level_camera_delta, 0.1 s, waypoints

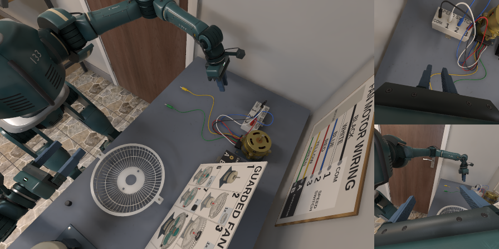R -308 501 213, 43 7 90, 83 -41 -36, 110. L 168 583 534, 37 92 -12, -41 4 -91, 25. Base. Camera 687, 3 86 51, 100 -4 0

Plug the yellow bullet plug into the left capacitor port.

R500500500 L447498517514505530500 B501500500
